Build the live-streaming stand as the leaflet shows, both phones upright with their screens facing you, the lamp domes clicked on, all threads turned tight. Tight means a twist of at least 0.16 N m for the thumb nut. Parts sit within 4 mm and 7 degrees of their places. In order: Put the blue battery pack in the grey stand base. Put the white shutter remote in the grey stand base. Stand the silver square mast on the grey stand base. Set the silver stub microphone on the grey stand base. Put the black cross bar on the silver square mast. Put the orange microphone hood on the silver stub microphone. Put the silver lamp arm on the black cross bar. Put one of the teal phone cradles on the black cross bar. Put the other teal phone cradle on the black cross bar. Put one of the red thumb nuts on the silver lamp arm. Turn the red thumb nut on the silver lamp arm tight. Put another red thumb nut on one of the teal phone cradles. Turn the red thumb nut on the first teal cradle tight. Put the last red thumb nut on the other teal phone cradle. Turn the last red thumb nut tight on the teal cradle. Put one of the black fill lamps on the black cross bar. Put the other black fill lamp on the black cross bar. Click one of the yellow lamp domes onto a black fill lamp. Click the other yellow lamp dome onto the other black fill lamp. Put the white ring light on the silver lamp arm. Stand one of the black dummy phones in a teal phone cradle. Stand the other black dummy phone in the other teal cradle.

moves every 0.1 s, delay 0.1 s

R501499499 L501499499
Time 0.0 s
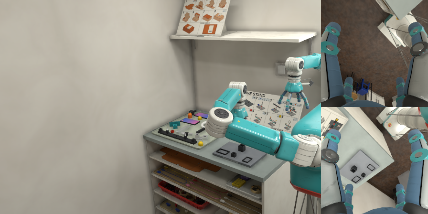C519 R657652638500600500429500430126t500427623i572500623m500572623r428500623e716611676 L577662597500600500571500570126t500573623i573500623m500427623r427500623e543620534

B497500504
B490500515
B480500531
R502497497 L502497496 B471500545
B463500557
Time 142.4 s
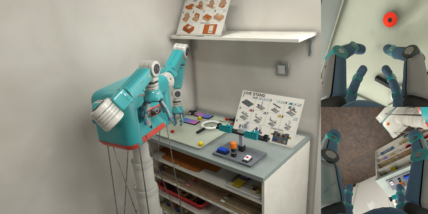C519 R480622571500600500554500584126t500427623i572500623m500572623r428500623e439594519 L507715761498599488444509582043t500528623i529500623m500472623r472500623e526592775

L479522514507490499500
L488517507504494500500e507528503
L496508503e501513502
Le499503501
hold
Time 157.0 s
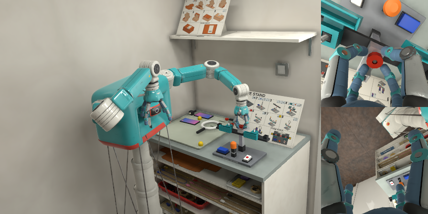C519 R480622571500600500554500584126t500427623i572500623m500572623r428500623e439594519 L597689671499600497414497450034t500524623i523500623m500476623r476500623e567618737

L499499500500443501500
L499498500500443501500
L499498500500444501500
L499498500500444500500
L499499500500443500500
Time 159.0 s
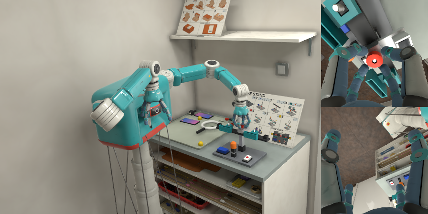C519 R480622571500600500554500584126t500427623i572500623m500572623r428500623e439594519 L596689671500600499552501585035t500524623i524500623m500476623r476500623e568617736

L499498502t500496500i496500500m500504500r504500500
hold
Lt500496500i496500500m500504500r504500500
Lt500496500i496500500m500504500r505500500
Lt500496500i496500500m500504500r505500500
Lt500496500i496500500m500504500r505500500
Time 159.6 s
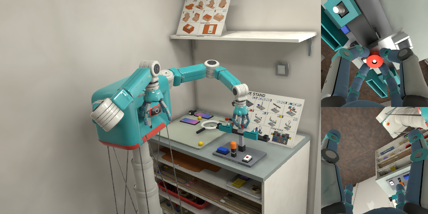C519 R480622571500600500554500584126t500427623i572500623m500572623r428500623e439594519 L596689671500600499553501585026t500519623i520500623m500480623r480500623e568617736

Lt500499500i499500500m500501500r501500500
L499499501500502500500t500495497i492500496m500509496r509500495
L499500501500514500500t500489494i484500492m500516492r517500491
L499499502500528500500t500485492i479500488m500521488r522500487
L499498502500541500500t500489494i483500491m500517491r518500491
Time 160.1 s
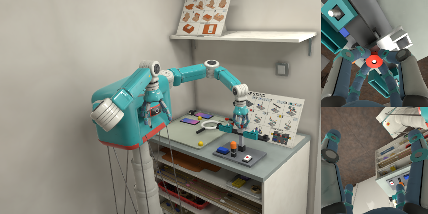C519 R480622571500600500554500584126t500427623i572500623m500572623r428500623e439594519 L596689672500600499565501576021t500517622i517500622m500482623r483500623e567617736

L499499501500550500500t500491496i487500494m500514493r514500493
L499498500500555500500e500498499
L499498500500555499500
L500499501500555499500
L500499501500556500500
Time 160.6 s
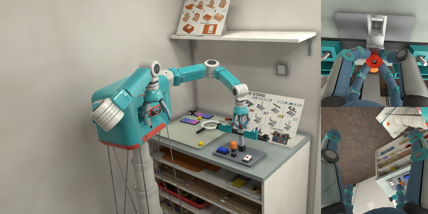C519 R480622571500600500554500584126t500427623i572500623m500572623r428500623e439594519 L596689672501600499600499492021t500517623i517500622m500482622r483500623e567617736

L499499501501556500500
L499499501500556500500
L499499501500555500500
L499499501500555500500e500498499
L499499500500555500500
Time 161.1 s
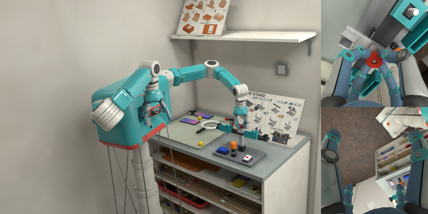C519 R480622571500600500554500584126t500427623i572500623m500572623r428500623e439594519 L596690672500600499543499410021t500517623i517500622m500482622r483500623e567617737

L500499500500556500500
L499499501501556500500
L499499501501555500500
L499499501500555500500
L500499501500556500500
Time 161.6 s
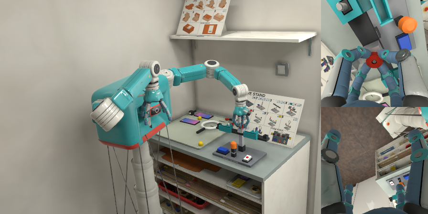C519 R480623571499600500554500584126t500427623i572500623m500572623r428500623e439594519 L596690672500600499444500417021t500517623i517500622m500482622r483500623e567617736

L500499501500556500500
Re500500501 L500499501500555500500e500497499
L499499501500555500500
L499499501500555500500t500490495i485500493r515500493
L499499500500555500500t500491495i486500493r514500493
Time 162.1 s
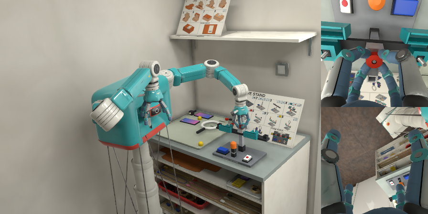C519 R480623571500600500554500584126t500427623i572500623m500572623r428500623e439594519 L596690672500600499400500506021t500517623i517500622m500482622r483500623e567617737

L500499500501554500500
L500499500501547500500
L499498501500536500500
L499498501500520500500
L499499501500507500500
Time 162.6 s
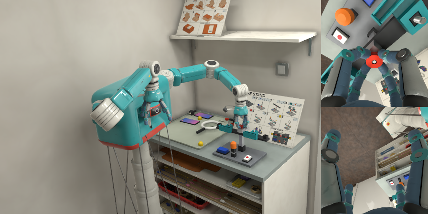C519 R480622571500600500554500584126t500427623i572500623m500572623r428500623e439594519 L596690672500600499437501577021t500517622i517500622m500482622r483500623e567617737

hold
hold
L500498500t500493497i490500495m500510495r511500495
Lt500498499i496500499m500504499r504500499
Lt500501500i501500500m500499500r499500500
L499499501500498499500t500502500i502500500m500498500r498500500
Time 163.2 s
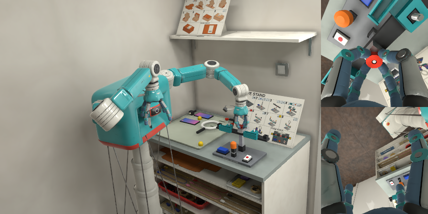C519 R480622571500600500554500584126t500427623i572500623m500572623r428500623e439594519 L596690672500600499439500579023t500518623i518500623m500482623r482500623e567618736

L499499501500486500500t500503500i503500500m500497500r497500500
L499499500500472500500t500503500i503500500m500497500r497500500
L500499499499459500500m500497500e500498498
L499498500499450500500
L500498500500445500500t500501500i501500500m500499500r498500500
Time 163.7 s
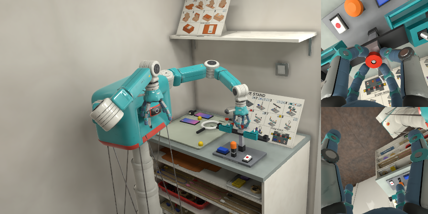C519 R480622571500600500554500584126t500427623i572500623m500572623r428500623e439594519 L597690671500600499409501541030t500521623i522500623m500477623r478500623e567617736

L499499500500445500500t500502500i502500500
L499499500500445500500m500499500r498500500
L499498500500444500500
L500498500500444500500
L500499500499445500500e499497500
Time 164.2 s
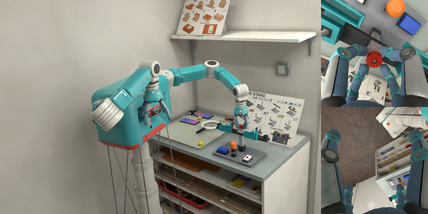C519 R480622571500600500554500584126t500427623i572500623m500572623r428500623e439594519 L596690671500600499418499443034t500523623i523500623m500476623r476500623e568617736

L499499501499445500500t500501500
L499498501500445500500
L499498501500445500500
L499499500500444500500
L499499500500444500500
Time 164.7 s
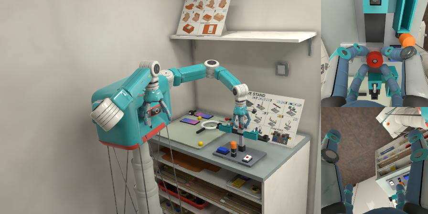C519 R480622571500600500554500584126t500427623i572500623m500572623r428500623e439594519 L596689671500600499508498400035t500524623i524500623m500476623r476500623e567617736

L499499500500445500500
L500499500500445500500e500498499
L500498500500444500500
L499498500500444500500
L499499501500445500500
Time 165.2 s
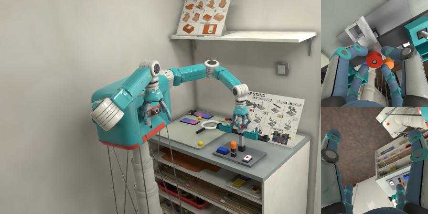C519 R480622571500600500554500584126t500427623i572500623m500572623r428500623e439594519 L597689671500600499590499456035t500524623i524500623m500476623r476500623e568617736

L499499501500445500500
L499499501499445500500
Re500501500 L499499500499445500500e500497500
L500498500500446500500
L500498500500453500500
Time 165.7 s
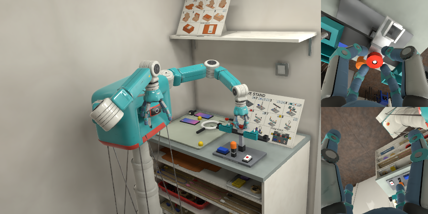C519 R480623571500600500554500584126t500427623i572500623m500572623r428500623e439594519 L596690671500600499584501554035t500524623i524500623m500476623r476500623e568617736

L499499501500464500500
L499499501500480500500
hold
L499498500500499500500
hold
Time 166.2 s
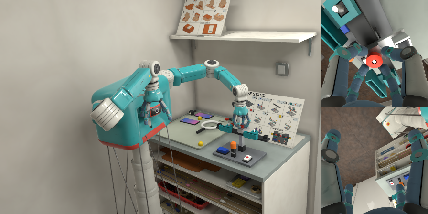C519 R480622571500600500554500584126t500427623i572500623m500572623r428500623e439594519 L596690671500600499552501585035t500524623i524500623m500476623r476500623e568617736

hold
L500499501t500497500i496500500m500504500r504500500
Lt500496500r505500500
Li496500500m500504500r505500500
Lt500496501i495500500m500505500r505500500
Lt500496501i495500500m500505500r505500500
Lt500496500i501500500m500499500r501500500
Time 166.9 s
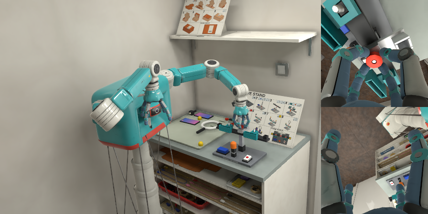C519 R480622571500600500554500584126t500427623i572500623m500572623r428500623e439594519 L597690671500600499552501585027t500520623i520500623m500480623r481500623e568617736

Lt500497499i495500498m500505498r506500498
Lt500492495i486500493m500514493r514500493
Lt500487493i479500489m500522489r521500489
Lt500486492i478500488m500522488r522500487
L499498500500502500500t500487493r521500488
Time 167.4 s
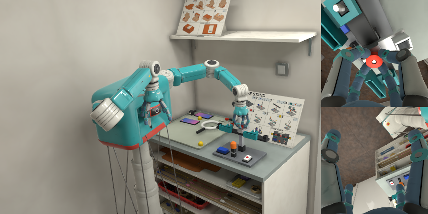C519 R480622571500600500554500584126t500427623i572500623m500572623r428500623e439594519 L597690671500600499552501585022t500517623i518500623m500482623r483500623e568617736

L499498500500514500500
L499498500500528500500
L499498501500541500500
L499498501500550500500
L499498501500554500500
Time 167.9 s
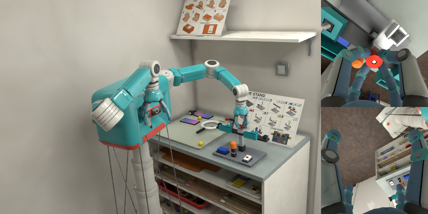C519 R480622571500600500554500584126t500427623i572500623m500572623r428500623e439594519 L596690671500600499586501551021t500517622i518500623m500482623r483500623e568617736

L499498500500556500500
L499498500500556500500e500498499
L499498501500555499500
L499498501500555499500
L499498501500555500500
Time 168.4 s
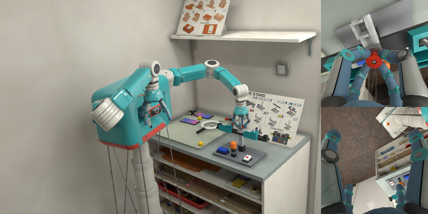C519 R480622571500600500554500584126t500427623i572500623m500572623r428500623e439594519 L596690671500600499588499452021t500517622i518500623m500482623r483500623e568617736

L500498501500555500500
L500498501500556500500
L499498500501556500500
Re500501500 L499498500500555500500e500497499
L500498500500555500500
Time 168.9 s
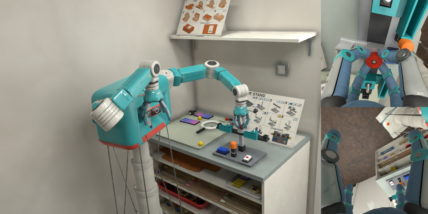C519 R480622571500600500554500584126t500427623i572500623m500572623r428500623e439594519 L596690671500600500503500400021t500517622i518500623m500482623r483500623e568618736

L500498501500556499500
L499498501500556499500
L499498501500555500500
L500498500500555500500
L500498500500556500500
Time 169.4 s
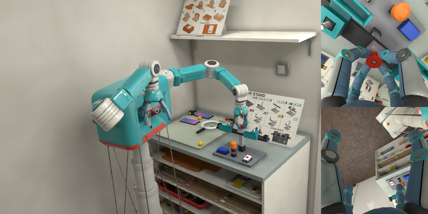C519 R480622571500600500554500584126t500427623i572500623m500572623r428500623e439594519 L596690671501600499416500446021t500517622i518500623m500482623r483500623e567617736

L499498500500556500500
L499498500500555500500e500497498
L499498500500555500500
L500498501500554500500
L499498501500546499500
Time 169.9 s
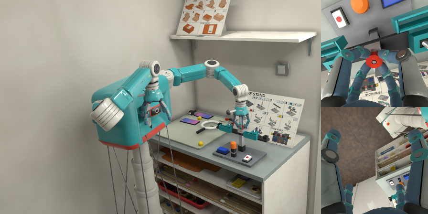C519 R480622571500600500554500584126t500427623i572500623m500572623r428500623e439594519 L597690671500600499411501545021t500517622i518500623m500482623r483500623e568617736

L499498500500536499500
L499498500501521500500
hold
hold
hold
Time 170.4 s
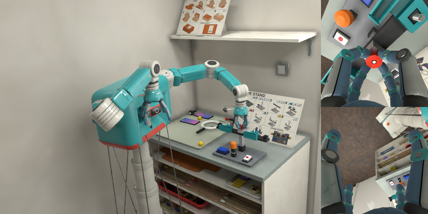C519 R480622571499600500554500584126t500427623i572500623m500572623r428500623e439594519 L596690671500600499439501579021t500517622i518500623m500482623r483500623e568617736

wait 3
L499497500
Li479499489m501520489r521499488
Li479499489m501520489r521499488
Li479499489m501520489r521499488
Li479499489m501520489r521499488
Lt500493497i489499495m500511495r511499495
Lt500499500i499500500m500501500r501500500
Lt500502500i501500500m500499500r499500500
Lt500503500i502500500m500498500r498500500
L500498501499493500500t500503499i503500499m500497499r497500499
L499499501499479500500t500503499i503500499m500497499r497500499
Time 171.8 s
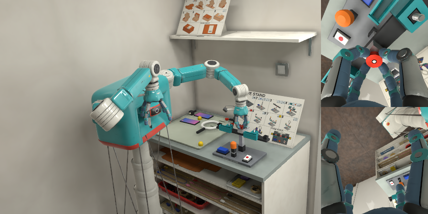C519 R480622571500600500554500584126t500427623i572500623m500572623r428500623e439594519 L596690671500600499438501579026t500520623i520500623m500480623r481500624e568617736

L499499501500465500500t500502500
L499499500500454500500i502500500m500498500r497500500
L499499500500447500500t500501501i502500501
L499499501500445500500t500501501m500499501e500498498
L499499501500445500500t500501500
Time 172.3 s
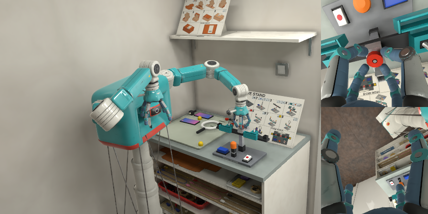C519 R480622571500600500554500584126t500427623i572500623m500572623r428500623e439594519 L596690671500600499402501522032t500523623i523500623m500477622r477500623e568618736

L499499500500445500500t500501500
L499499500500445500500r499500500
L500498500499444500500
L500499501499444500500
Re500500501 L499499501500445500500e500497499
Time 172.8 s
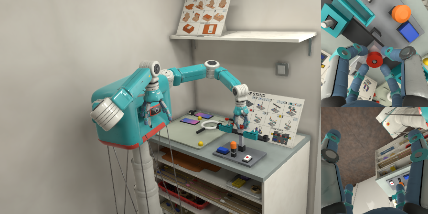C519 R480623571499600500554500584126t500427623i572500623m500572623r428500623e439594519 L596690671500600499432499427034t500524623i524500623m500476623r476500623e568617736

L499498501500445500500
L499498500500445500500
L499498500500445500500
L499499501500444500500
L499499501500445500500
